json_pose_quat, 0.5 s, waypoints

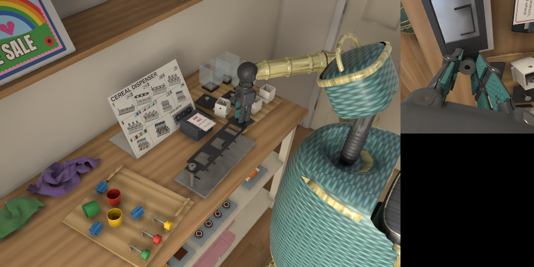R 568 -396 146, -1 0 -100, 87 -49 -1, 26. Base. Camera -26 795 1229, 42 -61 -67, -81 -59 3
{"arm": {"position": [0.568, -0.396, 0.146], "rotation": [0.000, -0.863, -0.505, 0.004], "gripper": 0.026}, "base": [0.000, 0.000, 0.000]}

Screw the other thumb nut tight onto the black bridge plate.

{"arm": {"rotation": [-0.003, -1.000, -0.025, 0.003], "gripper": 0.000}}
